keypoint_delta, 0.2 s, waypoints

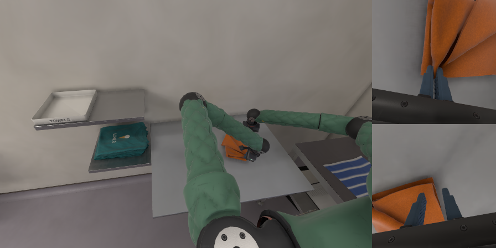R 472 904 878, 11 99 10, 95 -7 -30, 31. L 418 930 706, -10 93 35, 34 -30 89, 5. Base. Camera 966, 1 67 74, 100 -2 0

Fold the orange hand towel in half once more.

R494494503493500498503499498 L500500500499502496502499504 B500500500
